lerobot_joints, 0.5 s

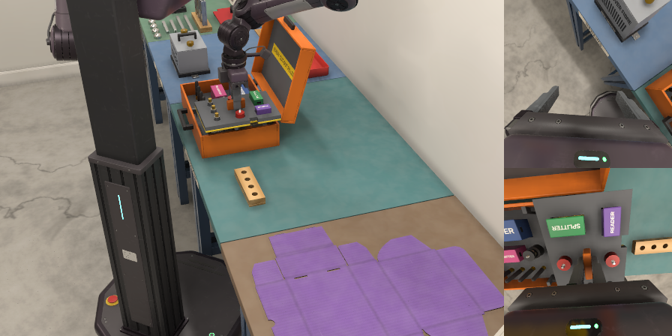R joints 45 56 -101 127 -59 -48 19, 196 -172 942, 0 1 -100, -76 -65 -1, 13. L joints -22 -8 38 118 -62 -68 26, 339 337 969, 34 0 -94, 0 -100 0, 110. Torso joints 944. Base. Camera -1229 -908 1817, 74 36 -57, 42 -91 -3
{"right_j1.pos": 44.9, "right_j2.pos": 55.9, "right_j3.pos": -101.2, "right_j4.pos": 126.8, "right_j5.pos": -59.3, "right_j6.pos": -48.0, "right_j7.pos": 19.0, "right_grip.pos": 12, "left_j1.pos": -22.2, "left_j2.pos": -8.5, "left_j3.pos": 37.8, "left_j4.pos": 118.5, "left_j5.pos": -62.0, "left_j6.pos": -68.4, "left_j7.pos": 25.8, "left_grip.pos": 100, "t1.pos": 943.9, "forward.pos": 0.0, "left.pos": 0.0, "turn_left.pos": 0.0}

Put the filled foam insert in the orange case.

{"right_j1.pos": 47.4, "right_j2.pos": 46.5, "right_j3.pos": -99.8, "right_j4.pos": 118.9, "right_j5.pos": -63.9, "right_j6.pos": -44.9, "right_j7.pos": 23.7, "right_grip.pos": 8, "left_j1.pos": -22.1, "left_j2.pos": -8.8, "left_j3.pos": 38.2, "left_j4.pos": 118.7, "left_j5.pos": -62.7, "left_j6.pos": -68.4, "left_j7.pos": 26.1, "left_grip.pos": 100, "t1.pos": 942.9, "forward.pos": 0.0, "left.pos": 0.0, "turn_left.pos": 0.0}
